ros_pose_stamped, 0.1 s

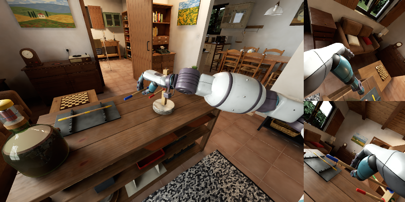R 738 -227 254, 56 26 -79, 73 29 61, 7, tips 20 44 153, 33 71 155, 9 71 154. L 649 532 358, 78 -36 -51, -23 -92 31, 119, tips 21 14 152, 30 -130 154, 6 -130 154. Base. Camera 244 -39 525, 75 -37 -55, -44 -90 0
right_pose: {position: {x: 0.7376, y: -0.2272, z: 0.2539}, orientation: {x: 0.526, y: 0.786, z: 0.278, w: 0.169}}
right_gripper: {position: 0.0068}
right_thumb: {thumb_x: 0.0204, thumb_y: 0.0438, thumb_z: 0.1532}
right_index: {index_x: 0.0332, index_y: 0.0706, index_z: 0.1548}
right_middle: {middle_x: 0.0089, middle_y: 0.0714, middle_z: 0.1544}
left_pose: {position: {x: 0.6489, y: 0.5323, z: 0.3585}, orientation: {x: 0.868, y: -0.028, z: 0.456, w: 0.195}}
left_gripper: {position: 0.1190}
left_thumb: {thumb_x: 0.0214, thumb_y: 0.0135, thumb_z: 0.1519}
left_index: {index_x: 0.0299, index_y: -0.1296, index_z: 0.1536}
left_middle: {middle_x: 0.0058, middle_y: -0.1301, middle_z: 0.1545}
base: {forward: 0.0000, left: 0.0000, turn_left: 0.000}

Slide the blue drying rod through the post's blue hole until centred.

right_pose: {position: {x: 0.7394, y: -0.2303, z: 0.2539}, orientation: {x: 0.526, y: 0.786, z: 0.278, w: 0.169}}
right_gripper: {position: 0.0000}
right_thumb: {thumb_x: 0.0220, thumb_y: 0.0598, thumb_z: 0.1482}
right_index: {index_x: 0.0318, index_y: 0.0623, index_z: 0.1520}
right_middle: {middle_x: 0.0084, middle_y: 0.0649, middle_z: 0.1516}
left_pose: {position: {x: 0.6488, y: 0.5326, z: 0.3586}, orientation: {x: 0.868, y: -0.028, z: 0.456, w: 0.195}}
left_index: {index_x: 0.0299, index_y: -0.1295, index_z: 0.1536}
left_middle: {middle_x: 0.0058, middle_y: -0.1300, middle_z: 0.1545}
base: {forward: 0.0000, left: -0.0001, turn_left: 0.000}
